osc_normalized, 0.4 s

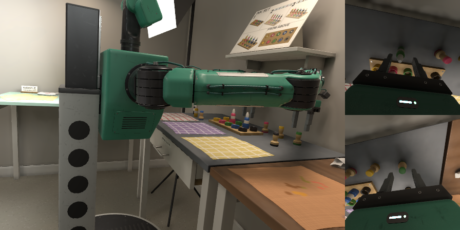R 746 -254 880, -1 0 -100, -10 -100 0, 52. L 773 86 868, -1 1 -100, -10 -100 -1, 57. Base. Camera -150 -857 1040, 42 89 -17, 91 -42 8

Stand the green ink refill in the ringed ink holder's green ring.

[0.000, 0.000, 0.000, 0.000, 0.000, 0.000, 0.05, 0.027, -0.001, -0.041, 0.000, 0.000, 0.000, -0.04, 0.000, 0.000, 0.000]
